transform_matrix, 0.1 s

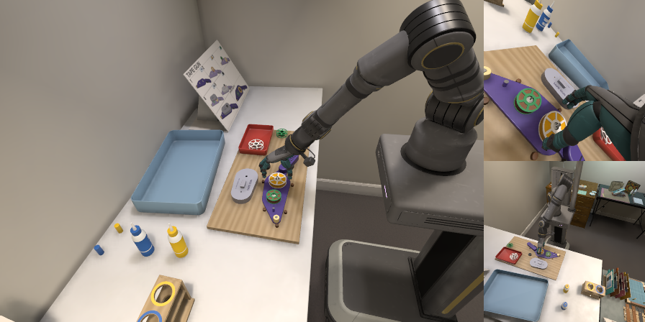R 471 46 69, -1 -1 -100, 100 1 -1, 68, tips 13 0 105, 18 80 105, 3 80 105. Base. Camera 372 649 662, 25 -72 -65, -96 -25 -9
matrix: -0.009 1.000 -0.010 0.471 1.000 0.009 -0.011 0.046 -0.011 -0.011 -1.000 0.069; gripper: 0.068; thumb: 0.013 0.000 0.105; index: 0.018 0.080 0.105; middle: 0.003 0.080 0.105
base: 0.000 0.000 0.000

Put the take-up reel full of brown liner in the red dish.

matrix: -0.009 1.000 -0.009 0.472 1.000 0.009 -0.009 0.089 -0.008 -0.009 -1.000 0.074; index: 0.018 0.079 0.105
